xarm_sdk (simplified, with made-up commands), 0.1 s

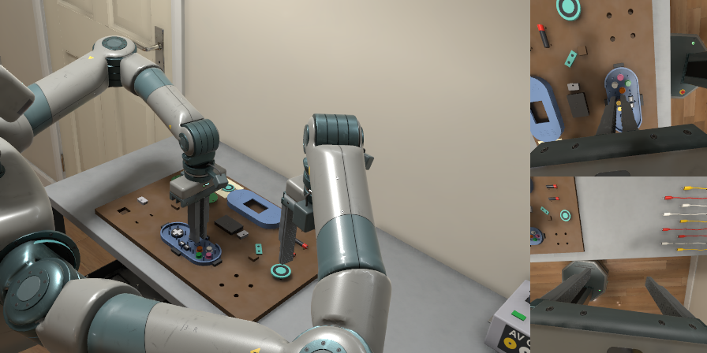R 443 -367 278, 0 0 -100, 0 -100 0, 128. L 497 81 48, 0 0 -100, -98 -19 0, 11. Base. Camera -91 -901 945, 52 66 -54, 81 -58 6
right.set_servo_cartesian([443.0, -367.0, 277.7, -179.9, 0.2, 0.0])
right.set_gripper_position(850)
left.set_servo_cartesian([497.3, 81.3, 47.7, -180.0, 0.1, -79.2])
left.set_gripper_position(71)
base.move(0.0, 0.0, 0.0)

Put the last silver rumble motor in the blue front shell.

right.set_servo_cartesian([443.0, -367.1, 277.7, -180.0, 0.1, 0.0])
left.set_servo_cartesian([497.2, 81.4, 37.4, -180.0, 0.0, -79.2])
left.set_gripper_position(58)
